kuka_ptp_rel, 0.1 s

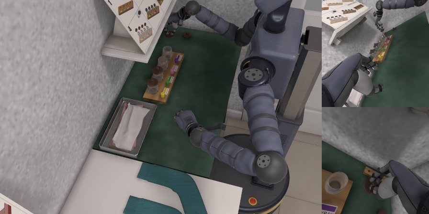R joints 18 22 -2 109 15 -83 14, 573 -309 131, 10 -2 -99, 99 -11 10, 7, tips 15 34 123, 24 55 125, 5 58 125, -10 43 56, -22 42 51. L joints 80 111 -116 138 128 -19 -74, 299 269 157, 21 -27 -94, -57 74 -35, 40, tips 15 -19 124, 21 -74 125, 4 -74 126, -13 -75 122, -28 -77 110. Torso joints 757. Base. Camera 67 1087 1372, 24 -57 -79, -94 -33 -5

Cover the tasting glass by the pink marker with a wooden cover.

R: PTP_REL {A1 0.29, A2 -0.55, A3 -0.95, A4 0.67, A5 -0.26, A6 -0.58, A7 0.07}
R: GRIP(0.0)
L: PTP_REL {A1 -0.04, A2 -0.03, A3 0.04, A4 0.01, A5 -0.04, A6 0.03, A7 0.06}
L: GRIP(40.0)
